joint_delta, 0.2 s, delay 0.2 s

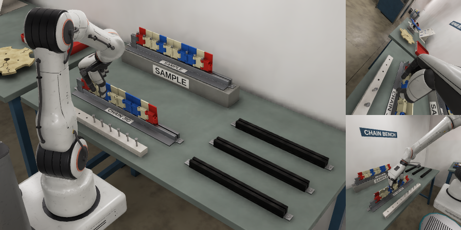R joints -26 3 125 42 40 -111, 456 316 118, 15 0 -99, 11 99 2, 19, tips 21 38 177, 21 96 178, 9 60 99, -14 58 88, -31 56 81. Torso joints 516. Base. Camera -471 -874 1097, 60 53 -60, 65 -76 -2

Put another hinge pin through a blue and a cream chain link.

R521456595534500445501t500499500i500499500m500501506r500500505l501500503 B500500500
